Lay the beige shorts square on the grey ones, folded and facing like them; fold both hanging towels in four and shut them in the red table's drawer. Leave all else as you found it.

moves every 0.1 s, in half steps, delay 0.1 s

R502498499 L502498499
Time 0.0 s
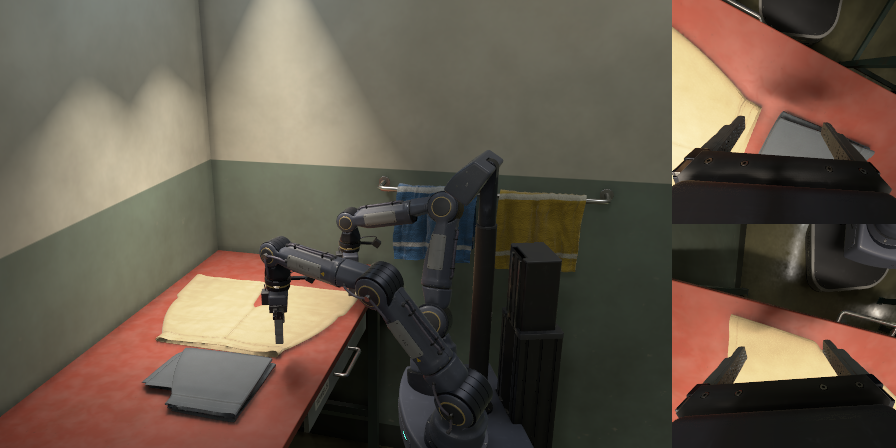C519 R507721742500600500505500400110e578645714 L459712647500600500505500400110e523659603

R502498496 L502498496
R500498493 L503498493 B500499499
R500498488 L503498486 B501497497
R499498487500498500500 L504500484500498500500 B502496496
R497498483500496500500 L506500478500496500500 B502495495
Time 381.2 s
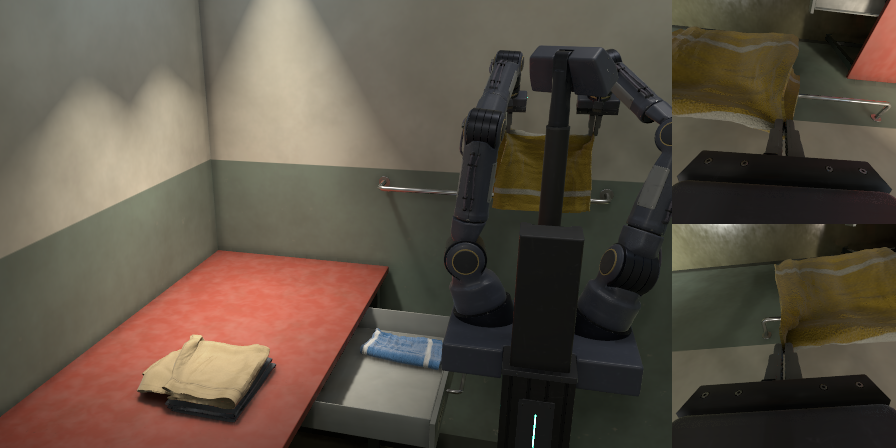C519 R687595730512590543404500527003e707582643 L627595748512590542404500528004e591577658

hold
hold
hold
hold
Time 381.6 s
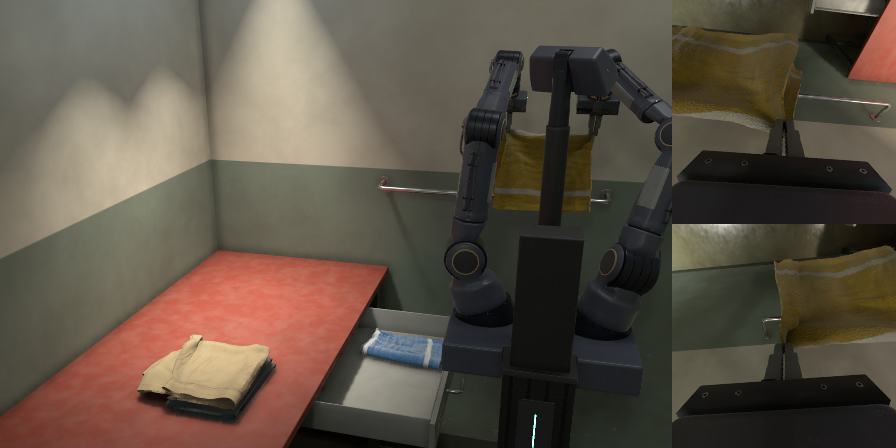C519 R687595730512590543404500527003e707582643 L627595748512590542404500528004e591577658

hold
hold
hold
hold
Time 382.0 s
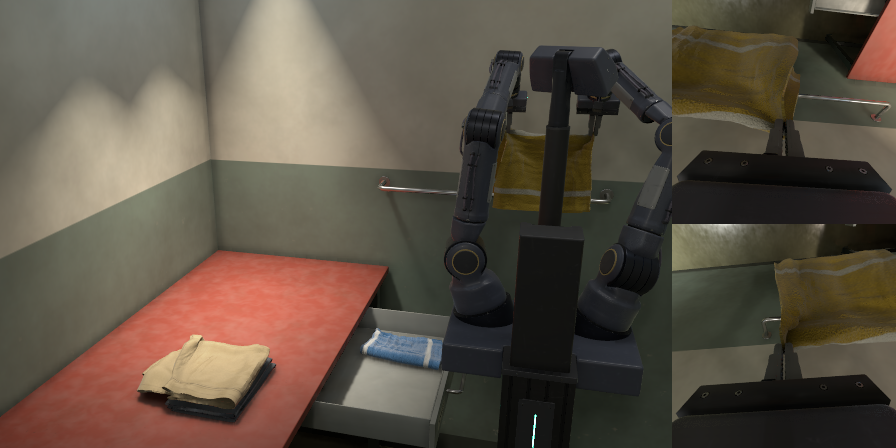C519 R687595730512590543404500527003e707582643 L627595748512590542404500528004e591577658

hold
hold
hold
hold
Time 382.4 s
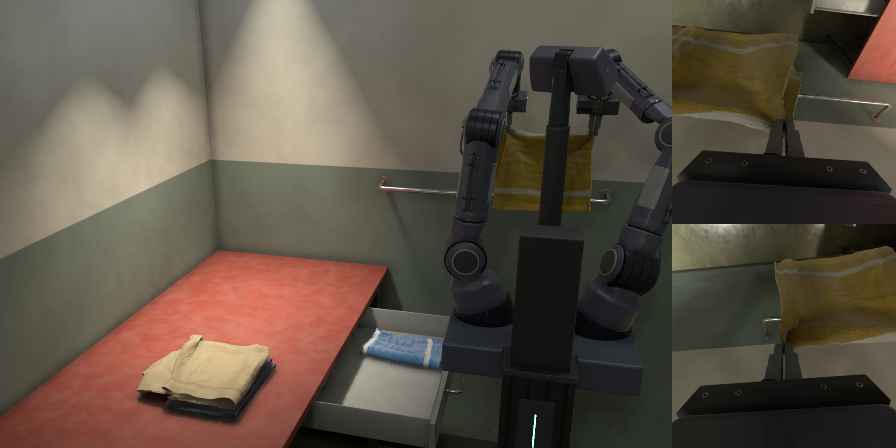C519 R687595730512590543404500527003e707582643 L627595748512590542404500528004e591577658

R495508480496500500500 L495510480497500502500
R491522461492500502500 L490522460494500501500
R487536440490500503500 L485536439490500503500
R484550426488500503500 L480550428486500504500e449500461
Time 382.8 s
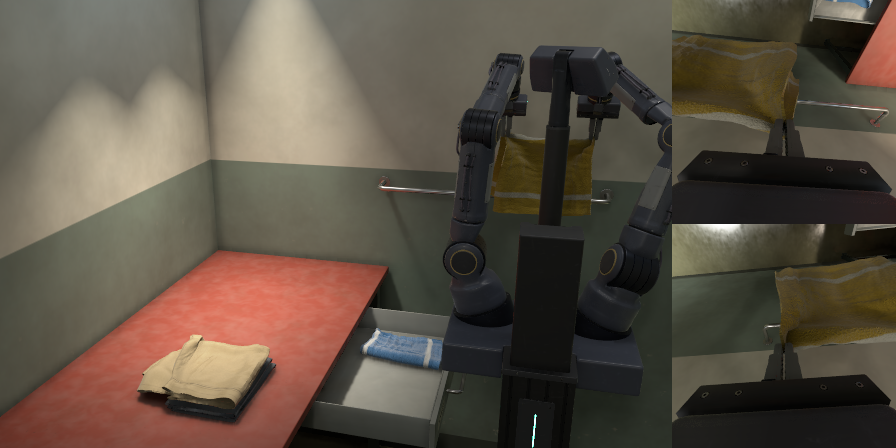C519 R686600723511592539404500527003e707581637 L626600741511592538404500528004e585576654

R484560426486500504500 L479560426486500504500e448502464
R485564432484500505500 L481564432486500504500e448506471
R487566443486500504500 L482566443487500505500
R488570449489500502500 L484570449489500504500e479506466
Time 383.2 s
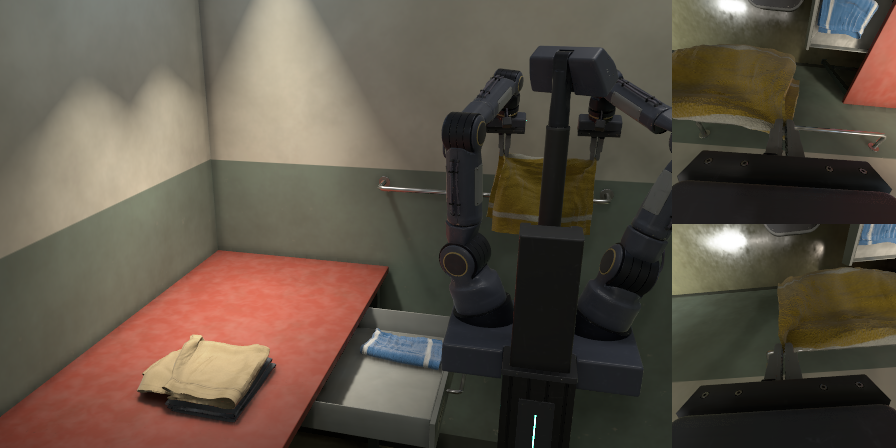C519 R682614709508595529404500527003e708581624 L622614727509595529404500528004e574577647

R488570453492500502500 L487570454490500503500e517506443
R489572455492500502500 L488574453492500502500e547510430
R490578457490500503500 L488578456492498502500e563514430
R492582458490500503500 L488580461492500502500e570518437
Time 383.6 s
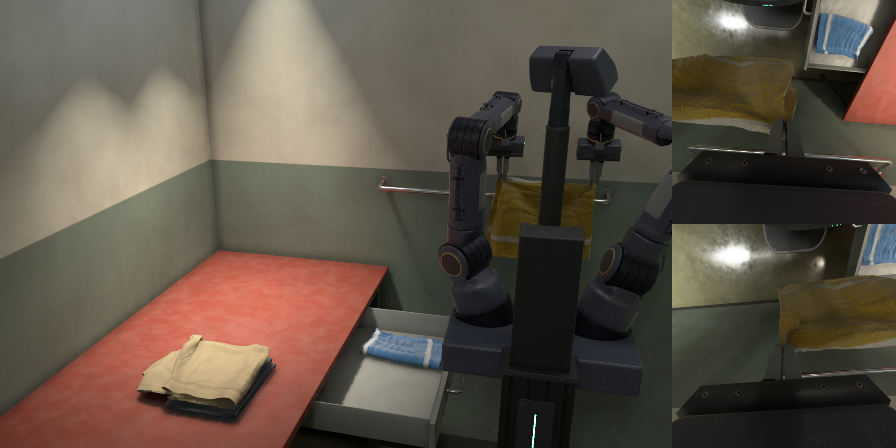C519 R680630700507597523404500527003e707582615 L619630718507597523404500528004e582579634

R492586463492500502500 L488584465492500502500e577520449
R490586468492500502500 L489588469492500502500e580522459
R492590475492500502500 L489592474492500502500e566518477
R492590479492500502500 L492590479492500502500e536508497
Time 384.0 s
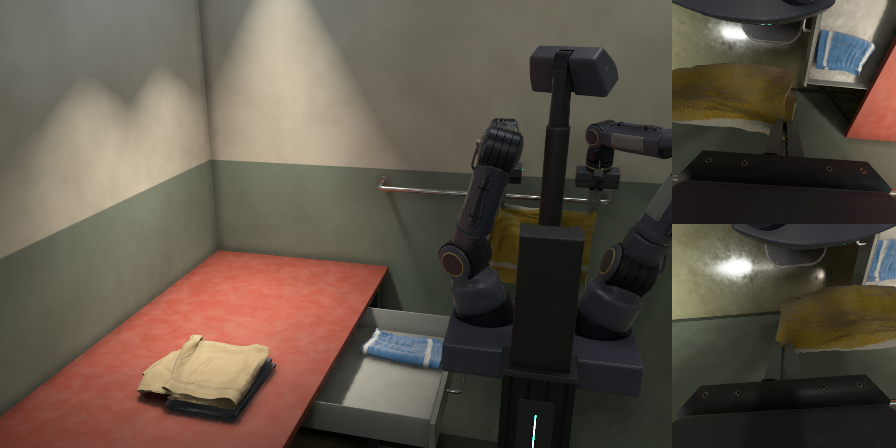C519 R679649693505598517404500527003e706582612 L617649711505598517404500528004e597583625

R494576485492500502500 L494576485492500502500
R495556491 L495556491
R497530495 L495530496
hold
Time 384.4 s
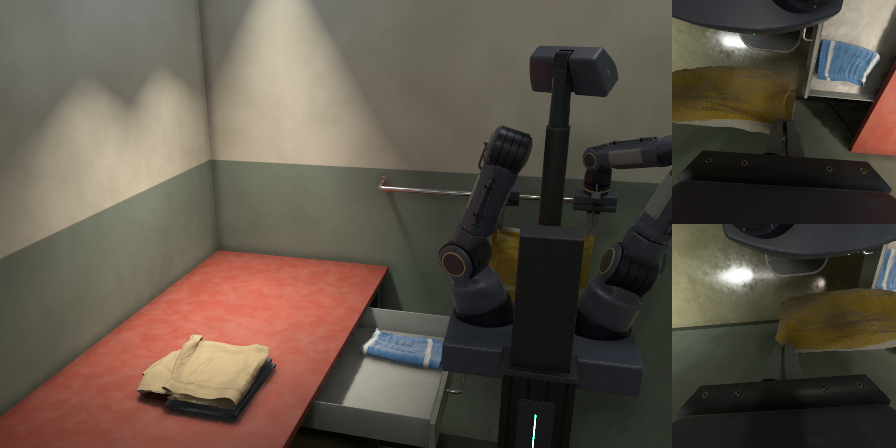C519 R678662691504599514404500527003e706582614 L616662709504599514404500528004e599583627

R499498498500500500500
L499498498498500501500
hold
hold
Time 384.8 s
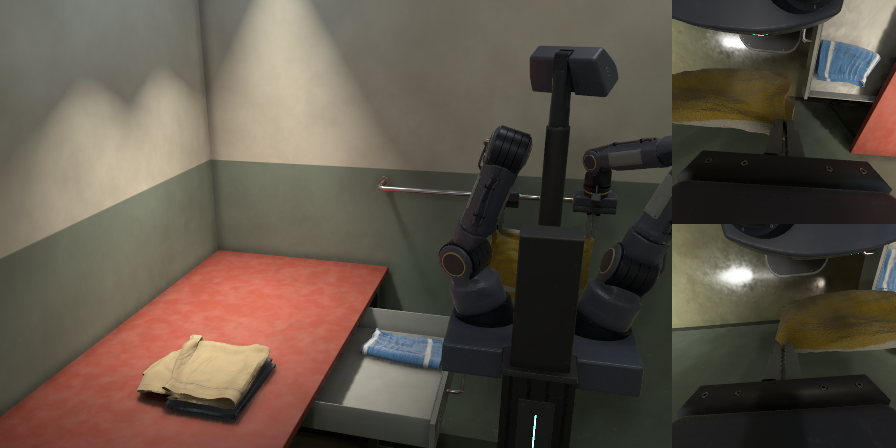C519 R678662691504599514404500527003e706582614 L616662709504599513404500528004e599583627

hold
hold
R498498501
hold
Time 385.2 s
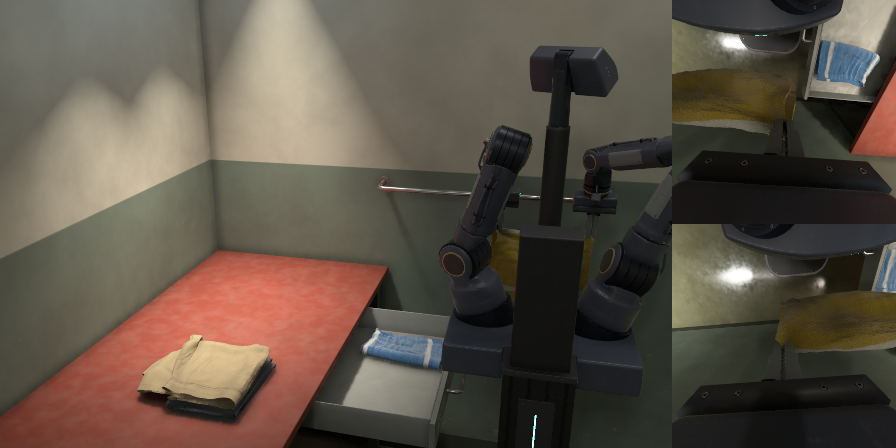C519 R678661691504599514404500527003e706582614 L616662709504599513404500528004e599583627

R498500501
hold
hold
hold
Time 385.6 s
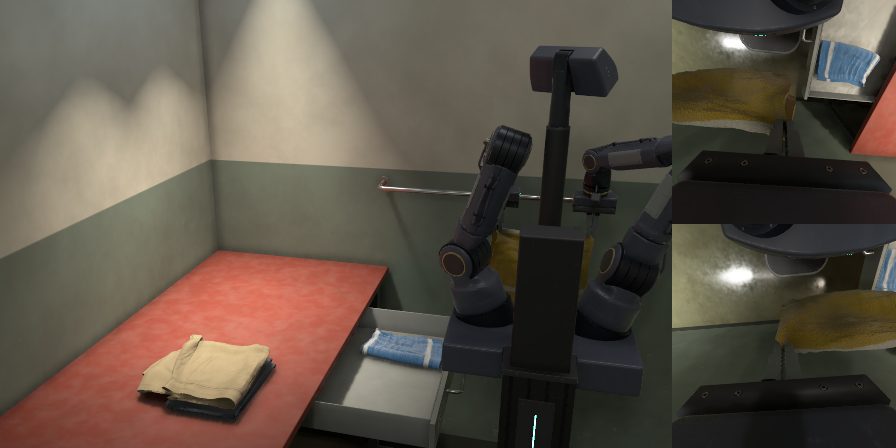C519 R678662691504599514404500527003e706582615 L616662709504599513404500528004e599583627

hold
B501500502
B502500507
B505500514
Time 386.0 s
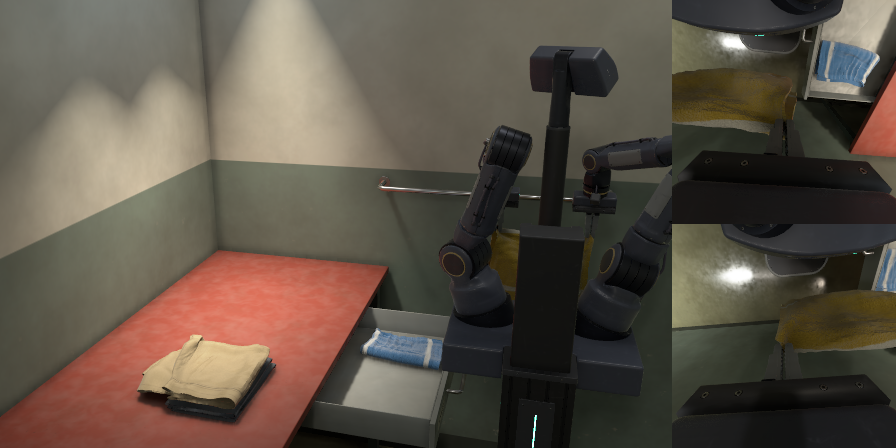C519 R677662692504599514404500527003e707582616 L616661709504599513404500527004e599583627

B507501522
B510501529
B512501535
B514501541
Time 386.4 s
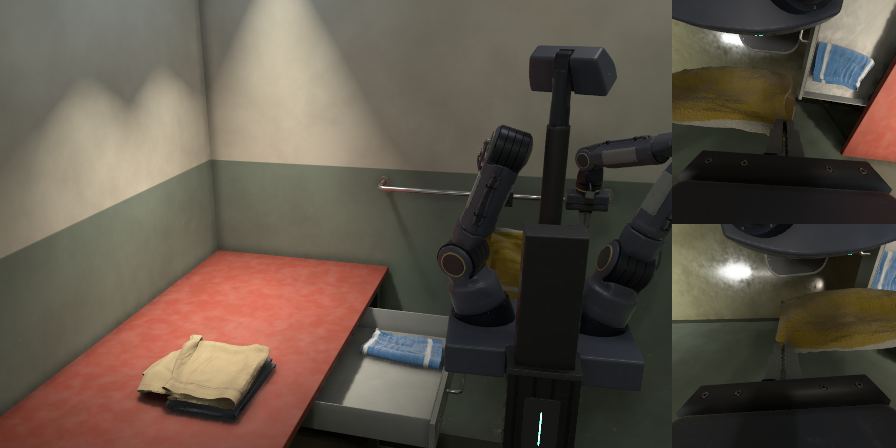C519 R673662700503599514402500519003e708582626 L610661712502599513402500519004e600583629

B516501548
B518501553
B519502558
B521502563
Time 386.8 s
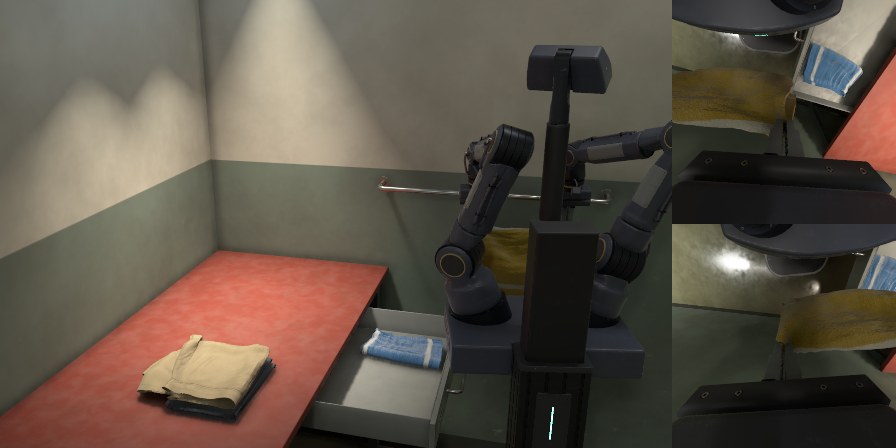C519 R663662713500599514400500504003e709582646 L599661715500599514400500504004e602583632

B523502569
B524503573
B525503575
B527503580
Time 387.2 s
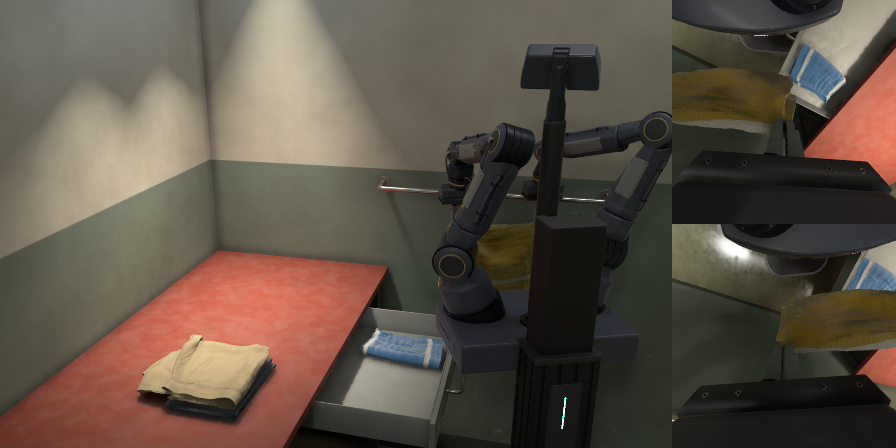C519 R645662729497599514402500483003e704582673 L582661717497599513401500483004e603583637

B528503583
B528503584
B528503586
R499498498 B528504586
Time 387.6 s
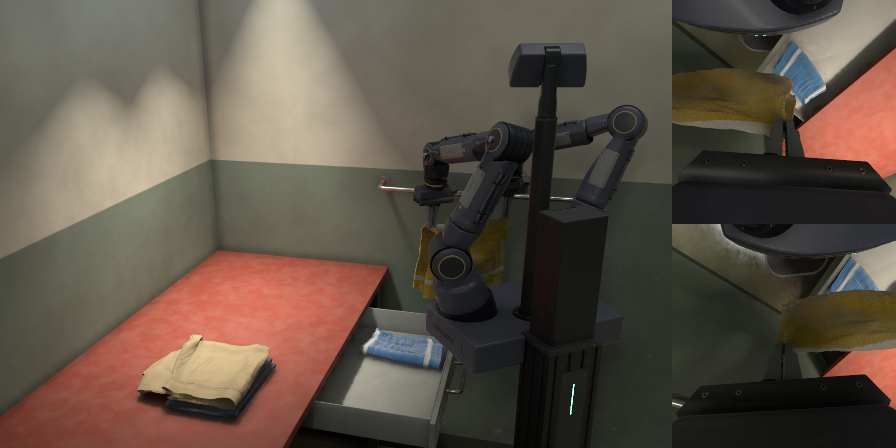C519 R621662742494599513409500459003e692582702 L563662716494599512409500459004e603583642

B529504586
B529503586
B528503585
B528503585
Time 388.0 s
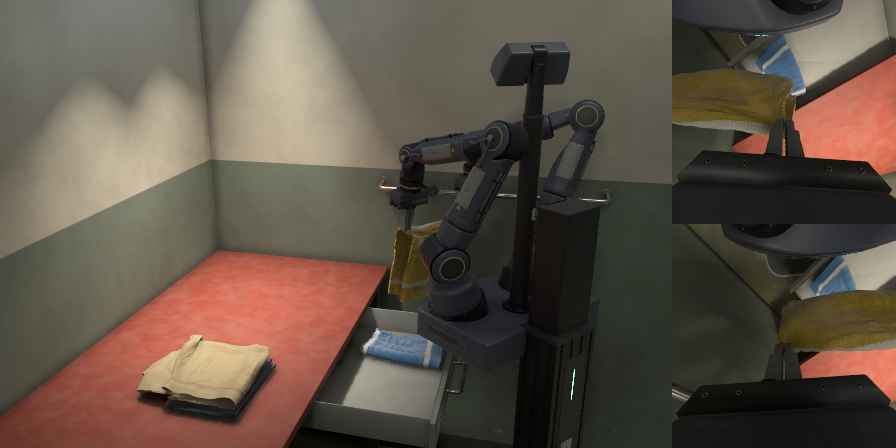C519 R594662749491599511422500437003e673582729 L544661709491599510422500437004e601583648

B527503581
B527503580
B525503576
B524503573
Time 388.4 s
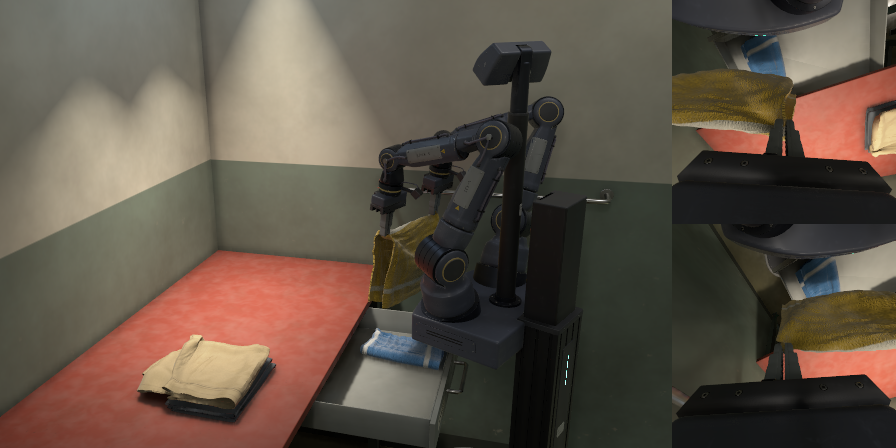C519 R568662749489599508439500421002e649582748 L529662698489599508439500421004e599583652

B523503570
B522502564
B520502558
B518501553
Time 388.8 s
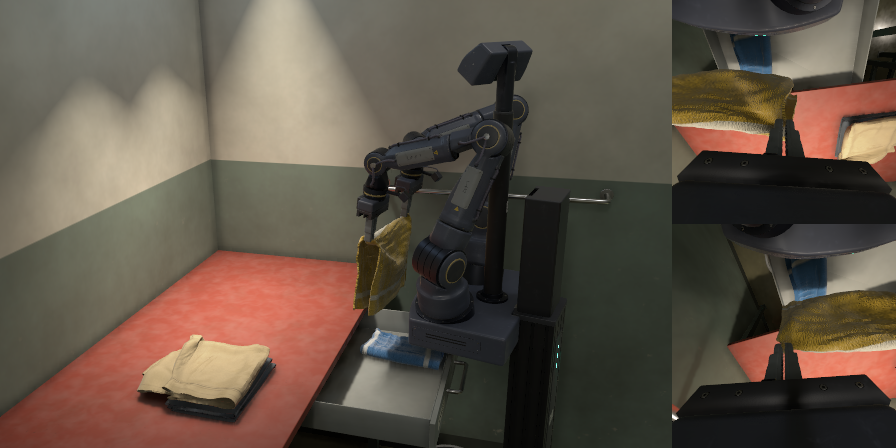C519 R546662745487599506456500410002e627582759 L518662687488599506455500411004e596583656

B516501548
B514501542
B512501536
B509501529
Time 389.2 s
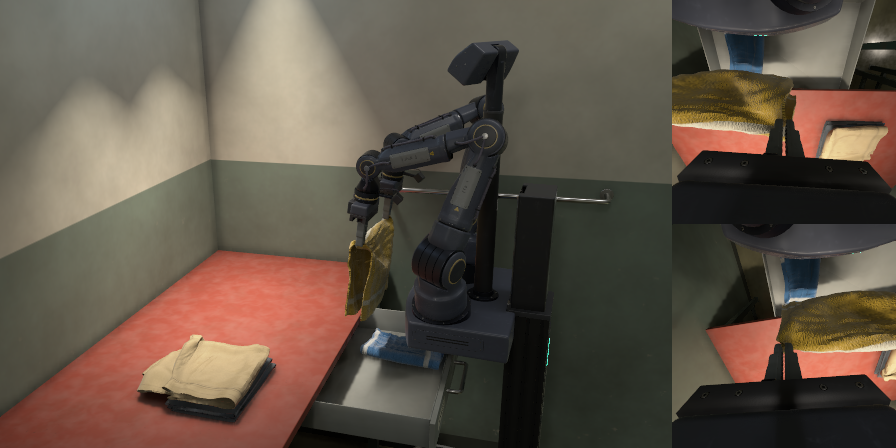C519 R533662740487599504467500405002e611582764 L513662679487599504467500406004e593583658

B507501522
B505500514
B503500508
hold
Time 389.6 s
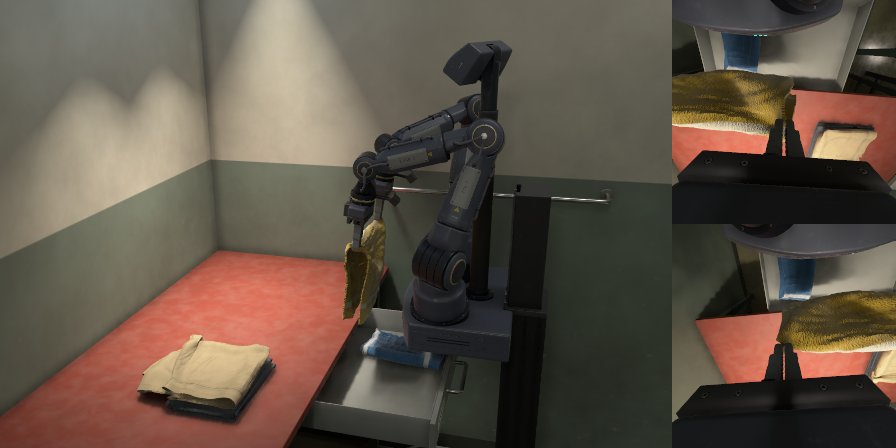C519 R528662737486599504472500404002e605582765 L511662675487599504472500404004e593583658

hold
hold
hold
hold
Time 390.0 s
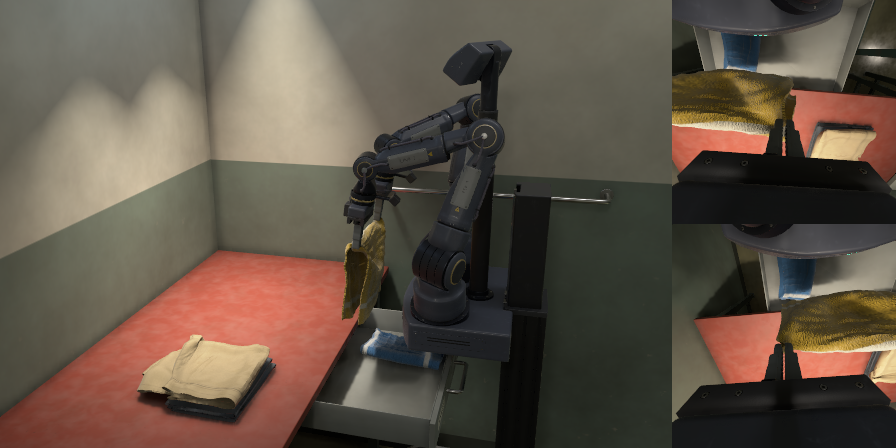C519 R529662737486599504472500404002e605582765 L511662675487599504472500404004e593583658

hold
hold
hold
hold
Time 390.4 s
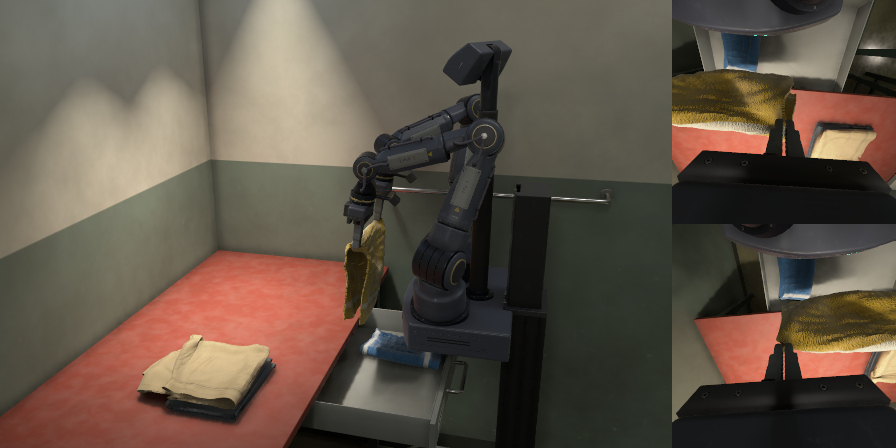C519 R529662737486599504472500404002e605582765 L511662675487599504472500404004e593583658

hold
hold
hold
hold
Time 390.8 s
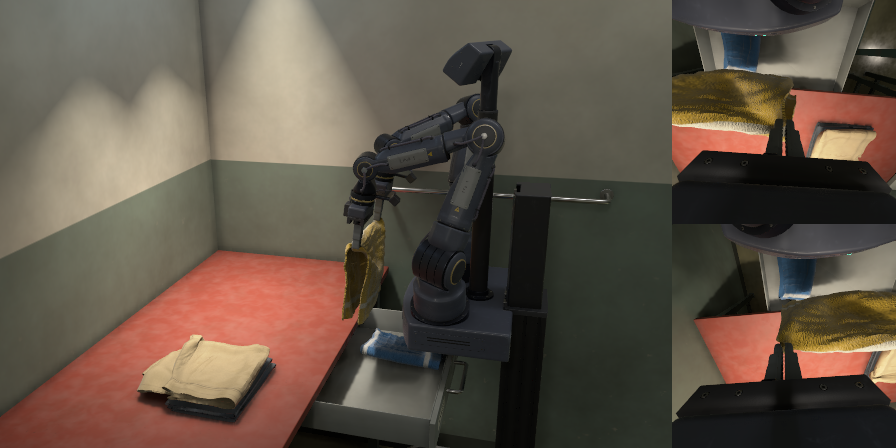C519 R529662737486599504472500404002e605582765 L511662675487599504472500404004e593583658

hold
hold
hold
hold
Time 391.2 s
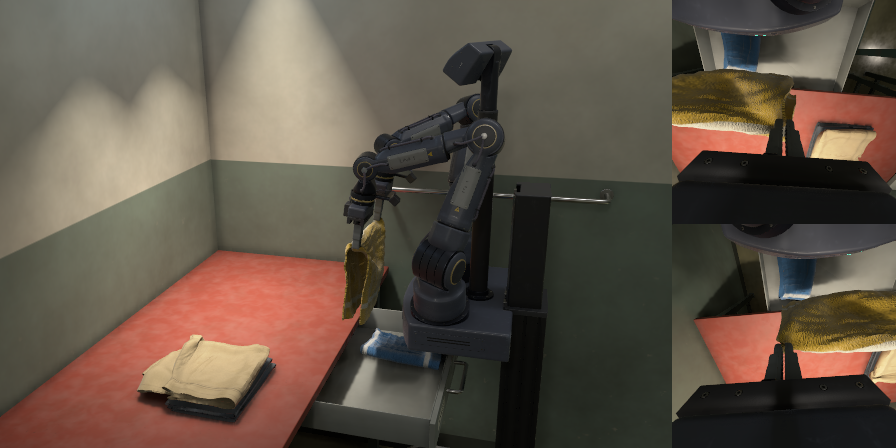C519 R529662737486599504472500404002e605582765 L511662675487599504472500404004e593583658

hold
hold
hold
hold
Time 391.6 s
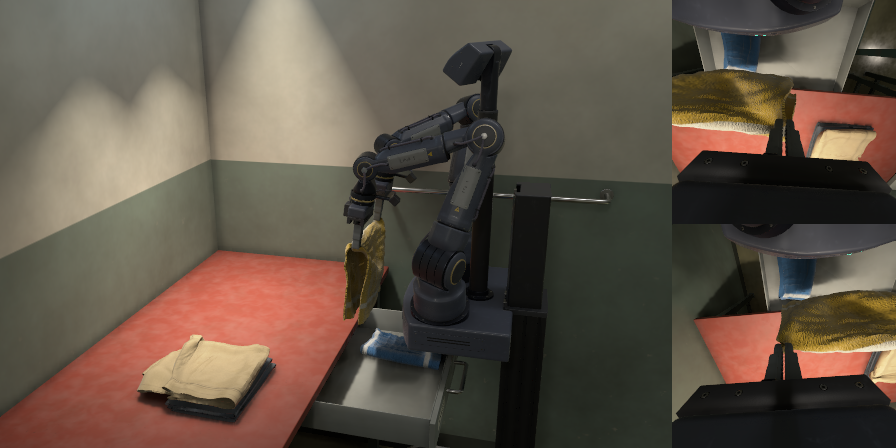C519 R529662737486599504472500404002e605582765 L511662675487599504472500404004e593583658

hold
hold
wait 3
R514508496 L513508495
R528518493499500498500 L529518490499500498500
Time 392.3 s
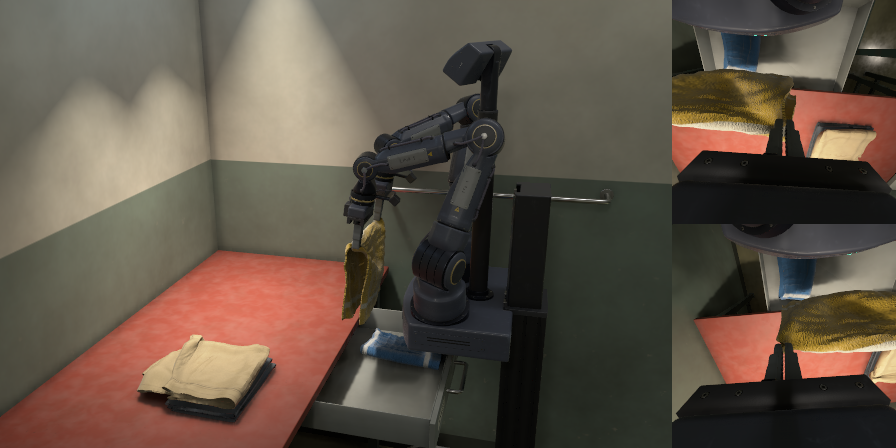C519 R529662737486599504472500404002e606582765 L512662675487599504472500404004e593583658

R541532487500500496500 L543532486498498497500
R545542485500498496500 L545542485500498496500
R537554487500498496500 L535554488
R521558492498500497500 L519558493501500497500
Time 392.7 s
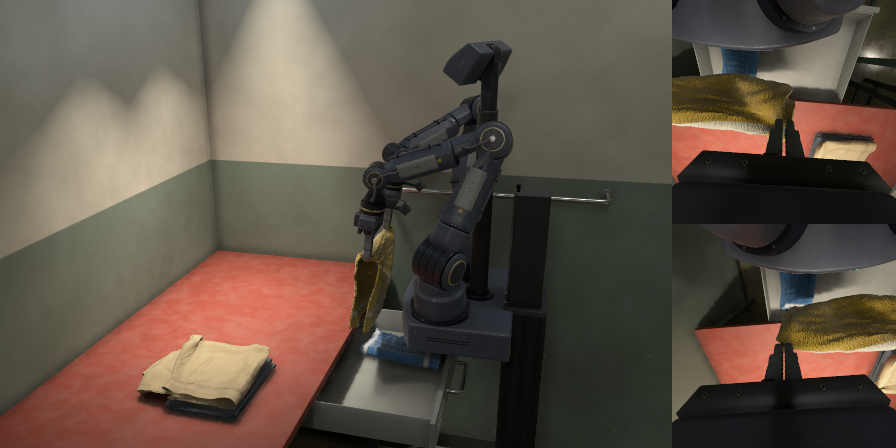C519 R538671734489599503473500404002e608582765 L520671672489599503472500404004e598585657

R510568497498500497500 L510568497498498497500
R504574500 L505574497
R504570500501500497500 L503568498
R502558499 L501558497502500499500
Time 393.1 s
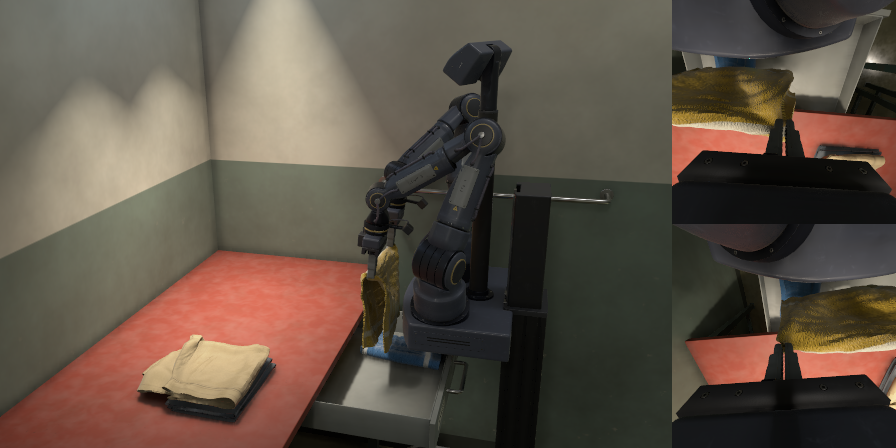C519 R539686734491600503472500404002e597581767 L521686672491600502473499404004e590583660

R487538501 L488538503
R469522507 L468524510
R445514514 L445514514
R431512520 L430510519500500500500
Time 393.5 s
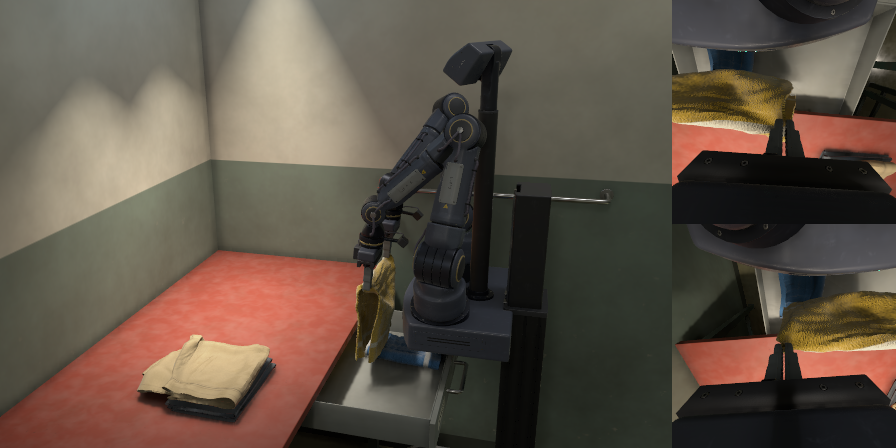C519 R533692736492600503472500404002e585582769 L515692674492600502473500404004e577581665

R424512522 L423512520
R428512520500498500500 L428514520e426512544
R434514518 L434514518
R438516516 L439516518
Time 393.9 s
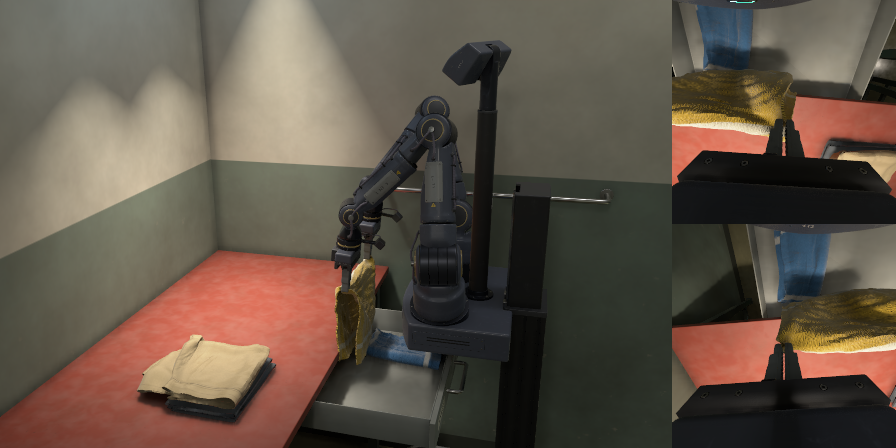C519 R517696740492600503473500404002e571585771 L499696678492600502473500404004e561583674

R439516515 L440518517
R440518517 L441518514
R442520516 L441518514
R444520515 L442520516
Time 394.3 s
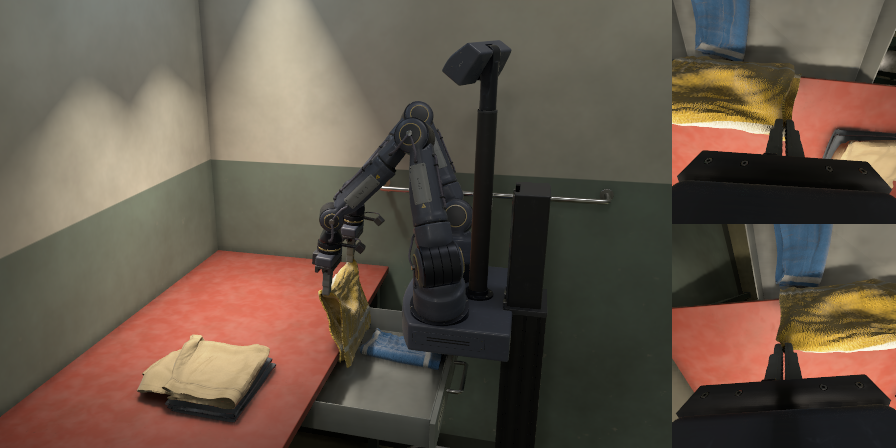C519 R504700744492600503473500404002e560590773 L486700682492600502473500404004e548587680

R442522516 L442524516500500500500e444532531
R442526516500500500500 L444526515e446536530
R444528515 L444528515e445536526
R444530515500500500500 L444530515500500500500e445538521
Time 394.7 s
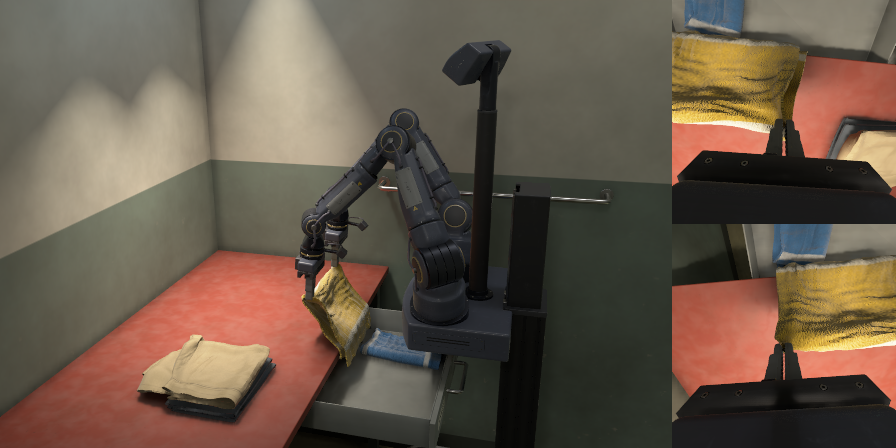C519 R491706748493600502472500404002e549596774 L474706686492600502472500404004e536594686

R446530516 L445530514e446538518
R446532516500500500500 L445532514e447542517
R448532515 L448532515500498500500e451542515
R445534514500500500500 L445532514e451548515
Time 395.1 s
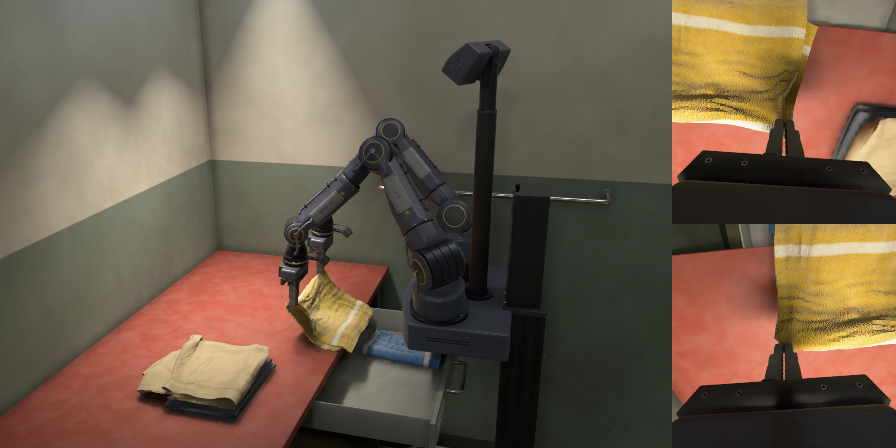C519 R480713751493600502472500404002e539605775 L462713689493600501473500404004e525602690

R447532513499500498500 L445532514501500497500e450548514
R447534513 L447534513
R447534513499498498500 L450536514501500497500
R450536514 L450536514
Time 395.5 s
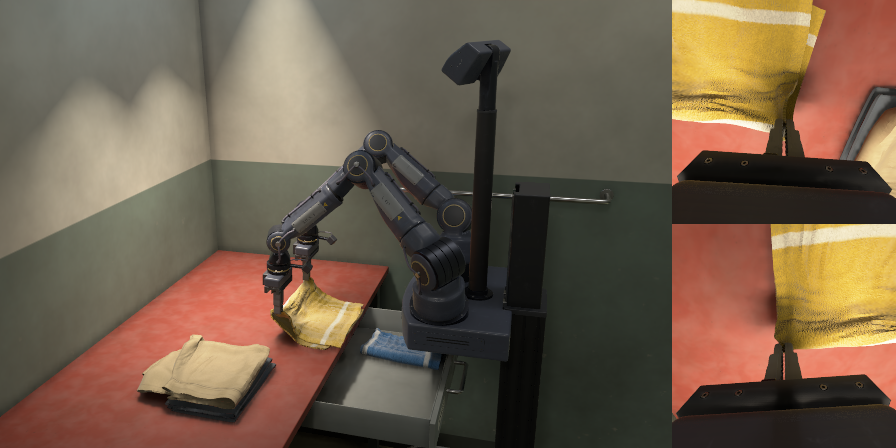C519 R468720754495600501472500404002e530615775 L450720692495600501472500404004e515613692

R450536514499500498500 L448536515499500498500
R450536514501500497500 L450534514499500498500
R450534514500500496500e463568496 L452534513498498497500
R452534513500500496500 L452534513500498496500
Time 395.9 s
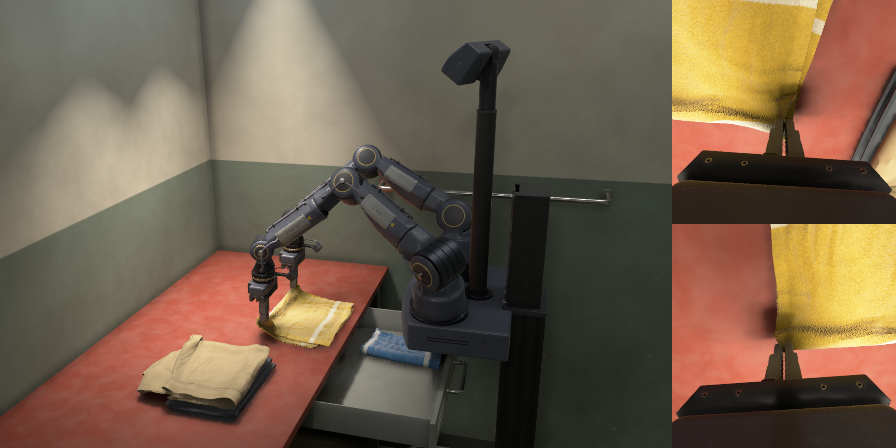C519 R457728758498600501473500404002e522627774 L439728696498600500473500404004e506625692

R462528511498500497500 L461528509500500496500
R474520506 L474520506
R488508503 L488510503
hold
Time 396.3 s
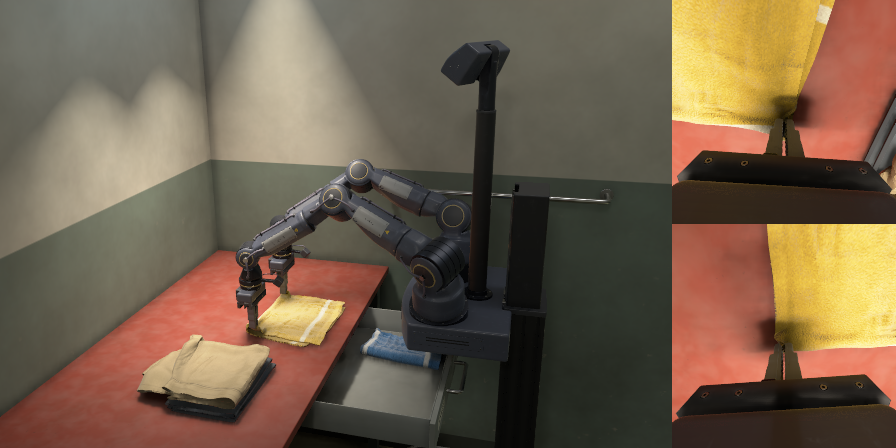C519 R450733759500600500472500404002e518636773 L433733697500600500472500404004e500634691

R502498499
hold
R503500501502500499514 L502498499500500500513
R503500505 L499500494
R504500511500500500531 L498502485500500500530
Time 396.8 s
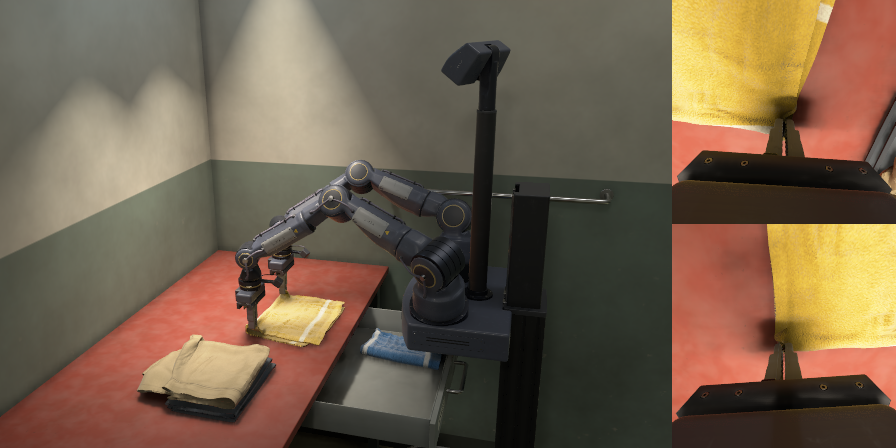C519 R450733760500600500472500404002e518636773 L432733697500600500472500404007e500634691

R508500516 L498500480
R509496518500500500527 L498494480500500500512
R506488515 L497488483
R504478507500500500504 L498480489500500500504
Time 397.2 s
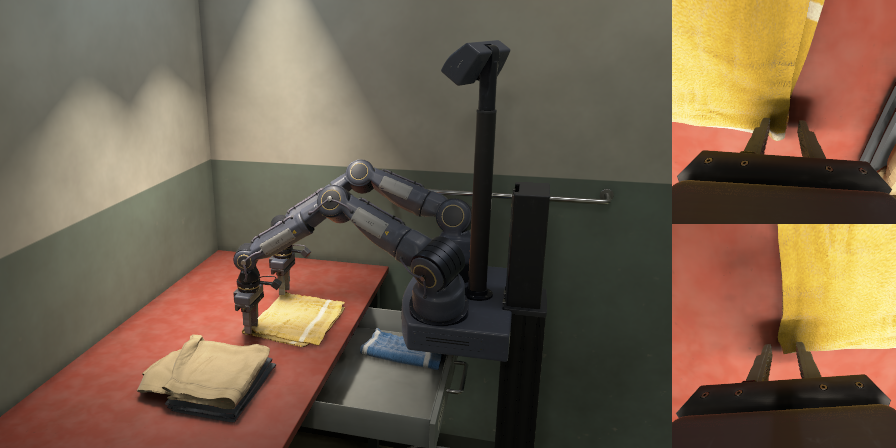C519 R451733763500600500472500404039e519635775 L431733694500600500472500404040e499633689

R502464503 L499466494e504490500
R503456501 L501456497
R502468499 L503468498
L503486498
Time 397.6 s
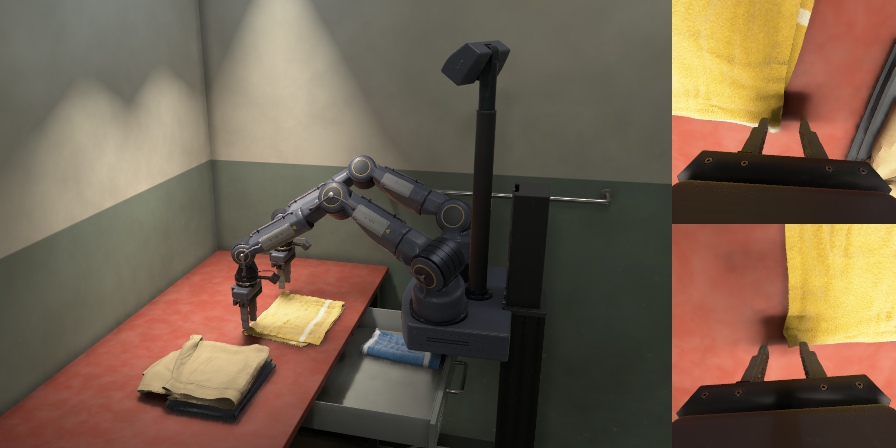C519 R452726764500600500472500404044e521631775 L431726693500600500472500404044e500630689

hold
hold
R504490500498500501500 L519486500500500500503
R503482498497500502504 L537468504498500501507
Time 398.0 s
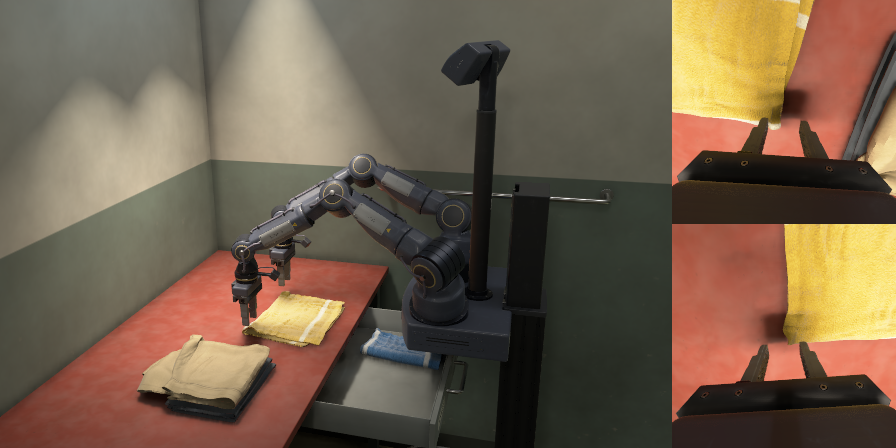C519 R451726764500600500472500404044e521631775 L431726692500600500472500404044e501628689

R503472498498500504500 L558450512497500502500
R503468498498500504506 L575444516497500502504
R505470497495500503500 L582454521497500502500
R505476497495500503500 L583470522496500500500e567460530
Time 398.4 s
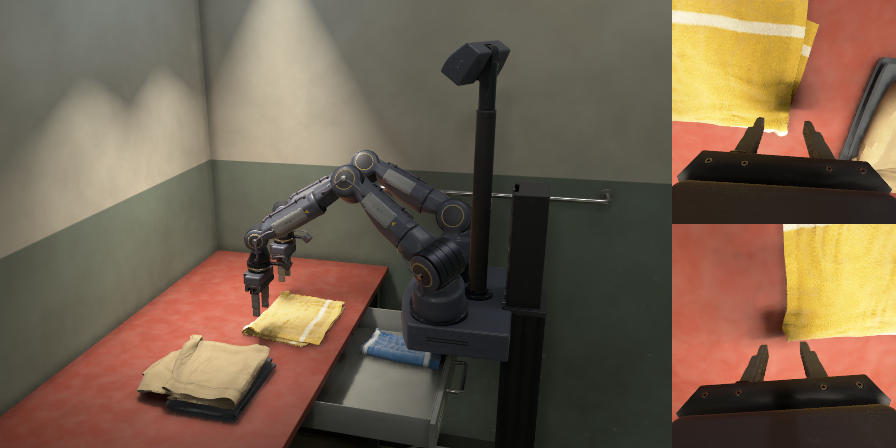C519 R452720764498600498472497404050e524627777 L444716695499600498472498404055e514615693

R502484496495500503500 L585486529e566474533
R502488496495500503500 L588492534496500500500
R505490497497500502500 L589498540
R505490497497500502503 L594498549496500500504
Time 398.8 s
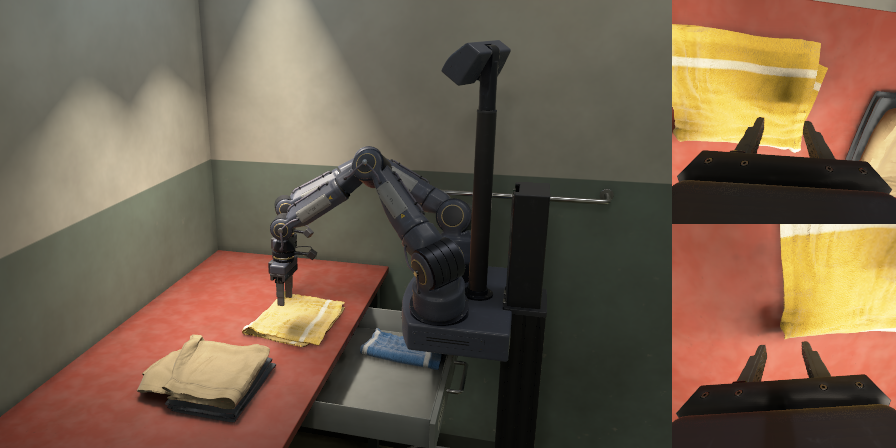C519 R452717763496600494472493404050e526625779 L462713702498600495472495404055e530609700

R504492495495500503500 L590498553
R502494496495500503500 L588498557496500500505
R502494496497500502500 L581498561e573506529
R504494495497500502500 L573498564496500500500
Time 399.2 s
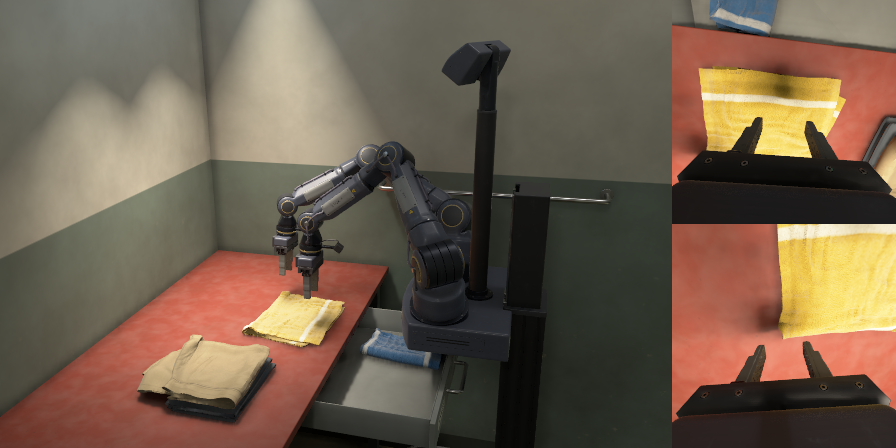C519 R453716763494599490473489404053e527625780 L481713714498600492472492404060e546608705

R503494493497500502500 L563498567
R503496493497500502500 L553500569496500500504
R504498491495500503503 L540504574494500501500
R506498490495498503500 L531510579492500502500
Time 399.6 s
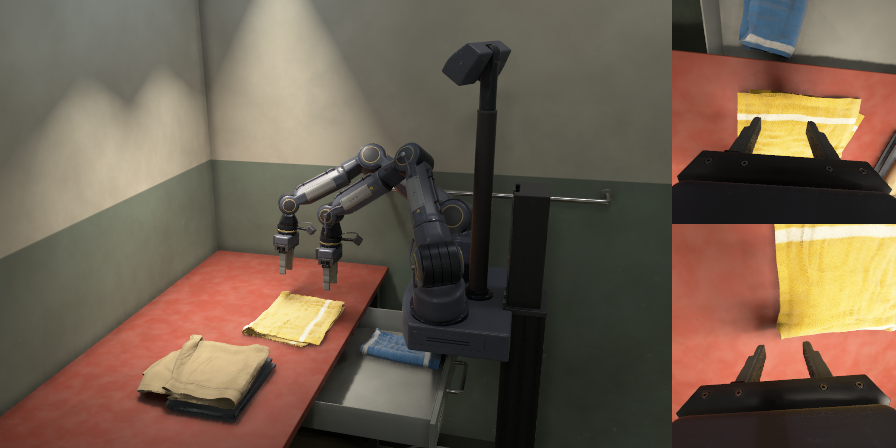C519 R453715762493599488473486405053e528624782 L493713729497599489473488405064e557612711

R506498490496498505500 L520510569492500502500e516550535
R504498491498500504500 L511510554494500501500
R503498493 L505504527
hold
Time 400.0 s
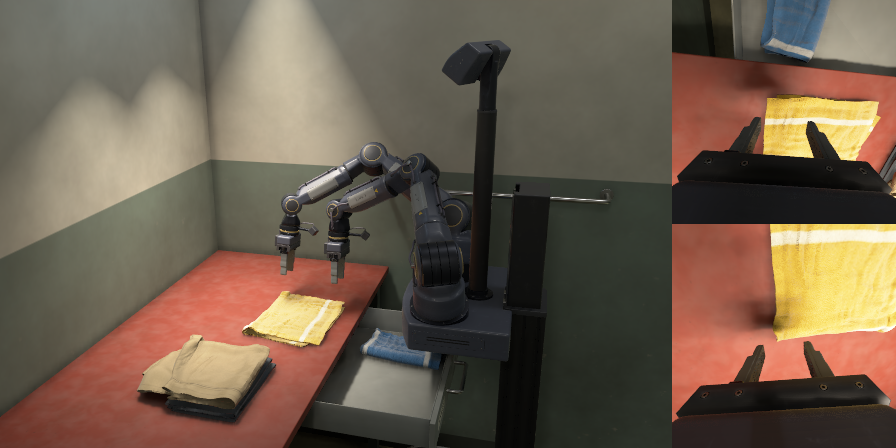C519 R454715761490598485474483405056e529623783 L497715743496598483473482405064e559621716

hold
hold
hold
hold
hold
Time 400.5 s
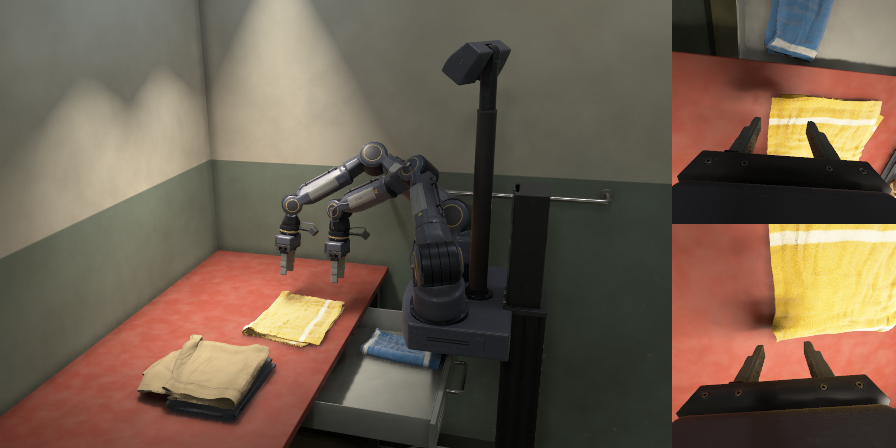C519 R454715761490598485474483405056e529623783 L497715743496599483473483405064e559620716

hold
L500498496
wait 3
R505508497 L502508499
R507522496 L501522497
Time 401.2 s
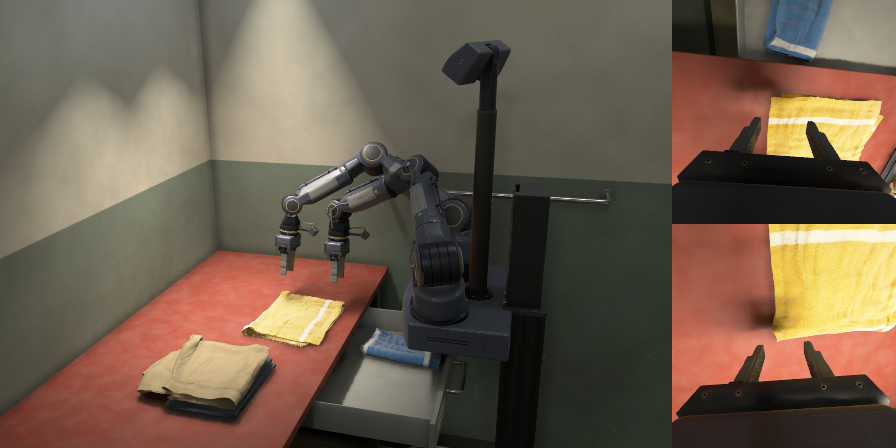C519 R454716760490598485474483405056e529623783 L497716743496599483473483405064e559621716

R509536495 L501536497
R509544495500500500503 L501544497
R509550495e491530508 L501550497
R509552495 L501550497
